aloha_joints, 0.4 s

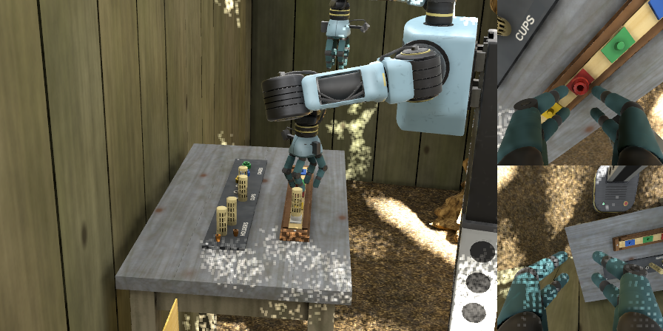R joints 17 107 -5 121 -70 92 118, 357 -381 301, 0 0 -100, 0 100 0, 34, tips 19 -25 131, 19 25 131, -19 25 131, -19 -25 131. L joints 80 23 -105 112 -106 76 -33, 349 25 63, -1 0 -100, -57 -82 0, 32, tips 18 24 132, 19 -24 131, -19 -23 131, -19 24 131. Torso joints 790. Base. Camera -30 1675 734, 29 -89 -35, -95 -31 1
[1.402, 0.407, -1.839, 1.946, -1.841, 1.322, -0.581, 0.28, 0.018, 0.024, 0.132, 0.019, -0.024, 0.131, -0.019, -0.023, 0.131, -0.019, 0.024, 0.131, 0.291, 1.866, -0.080, 2.109, -1.214, 1.610, 2.061, 0.30, 0.019, -0.025, 0.131, 0.019, 0.025, 0.131, -0.019, 0.025, 0.131, -0.019, -0.025, 0.131, 0.790, 0.000, 0.000, 0.000]

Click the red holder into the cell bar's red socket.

[1.409, 0.409, -1.832, 1.953, -1.832, 1.330, -0.579, 0.27, 0.018, 0.021, 0.132, 0.019, -0.021, 0.131, -0.019, -0.021, 0.131, -0.019, 0.021, 0.131, 0.291, 1.866, -0.080, 2.109, -1.214, 1.610, 2.061, 0.30, 0.019, -0.025, 0.131, 0.019, 0.025, 0.132, -0.019, 0.025, 0.132, -0.019, -0.025, 0.132, 0.790, 0.000, 0.000, 0.000]
